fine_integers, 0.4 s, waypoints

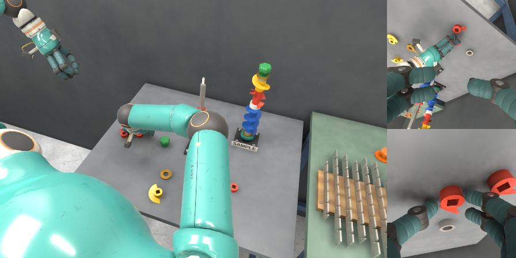R 491 273 21, 41 32 -85, -38 91 16, 31, tips 0 -24 146, 12 23 147, -12 24 147. L 404 419 279, 22 -45 -87, 71 69 -18, 32, tips 0 25 130, 12 -24 131, -12 -24 130. Base. Camera 16 -261 763, 59 36 -72, 55 -84 3
49102,27265,2137,-4588,25923,3487,3060,0,-2430,14562,1151,2329,14690,-1151,2350,14681,40405,41912,27891,10014,25259,-4876,3232,0,2514,12955,1151,-2414,13070,-1152,-2440,13041,0,0,0

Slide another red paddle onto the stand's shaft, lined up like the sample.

49059,27261,2118,-4595,25932,3495,1858,0,-1839,14561,1152,1729,14690,-1151,1661,14685,40402,41910,27872,10014,25260,-4878,3281,0,2515,12962,1152,-2422,13062,-1152,-2450,13035,-12,-4,0
